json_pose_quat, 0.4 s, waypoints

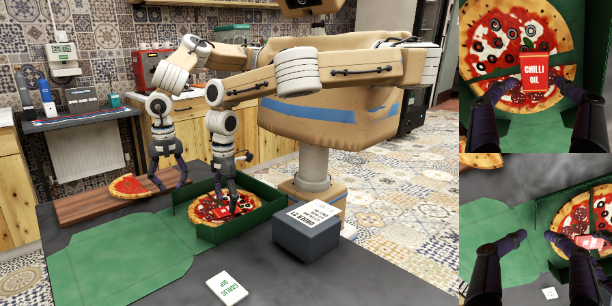R 486 -120 95, -1 0 -100, -93 36 0, 26, tips 0 -21 146, 0 21 147. L 372 -12 46, 0 0 -100, 18 98 0, 59, tips 0 37 146, 0 -38 147. Base. Camera 784 592 465, -55 -76 -35, -80 59 -4
{"right": {"position": [0.486, -0.120, 0.095], "rotation": [0.003, 0.566, -0.824, -0.001], "gripper": 0.026, "thumb": [0.000, -0.021, 0.146], "index": [0.000, 0.021, 0.147]}, "left": {"position": [0.372, -0.012, 0.046], "rotation": [0.001, 0.092, 0.996, 0.000], "gripper": 0.059, "thumb": [0.000, 0.037, 0.146], "index": [0.000, -0.038, 0.147]}, "base": [0.000, 0.000, 0.000]}

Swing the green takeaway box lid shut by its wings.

{"right": {"position": [0.489, -0.115, 0.094], "rotation": [-0.001, 0.567, -0.824, 0.001], "thumb": [0.000, -0.021, 0.145], "index": [0.000, 0.021, 0.146]}, "left": {"position": [0.373, -0.011, 0.096], "rotation": [0.004, 0.088, 0.996, -0.004], "gripper": 0.060, "thumb": [0.000, 0.038, 0.146], "index": [0.000, -0.039, 0.147]}}
